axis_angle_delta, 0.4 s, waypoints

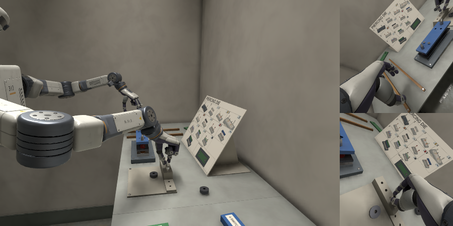R 652 -175 851, 4 2 -100, 93 37 5, 0, tips 15 36 124, 16 57 126, 7 44 66, -10 42 58, -21 41 53. L 594 359 944, 0 0 -100, -88 48 0, 65, tips 15 -7 124, 23 -86 126, 7 -86 125, -10 -40 66, -21 -39 59. Base. Camera 431 -903 1209, 30 93 -22, 95 -31 0

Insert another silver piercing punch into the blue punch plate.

right position: -0.8 3.8 5.8; rotation: 0.01 -0.01 -1.00 4.3; thumb: 0.1 0.9 -0.3; index: 0.1 -0.9 -0.3; middle: 0.0 0.0 -0.2; ring: 0.0 0.0 0.0; little: 0.0 0.1 -0.1
left position: 0.0 0.0 0.0; gripper: 6.4; thumb: 0.0 0.0 0.0; index: 0.0 0.0 0.0; middle: 0.0 0.0 0.0; ring: 0.0 0.0 0.0; little: 0.0 0.0 0.0
base: 0.0 0.0 0.0
